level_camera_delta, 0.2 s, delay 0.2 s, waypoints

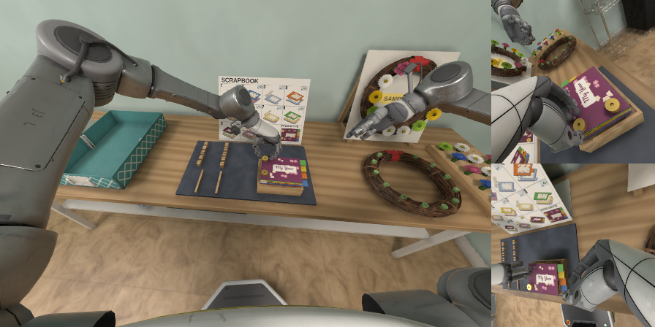R 347 333 428, -84 35 -43, 5 82 57, 5, tips 16 35 135, 17 66 135, 7 47 80, -11 44 71. L 76 456 451, -1 100 0, -100 -1 8, 27, tips 15 -29 134, 26 -72 135, 7 -73 135, -11 -43 70. Base. Head -3 48. Camera 569, 0 75 67, 100 0 0

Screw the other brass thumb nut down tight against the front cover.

R500500500500500499501t500500500i501501500m500500499r500500500 L504500498500398498499t500500500i500500500m500500500r500500502 B500500500 E501499
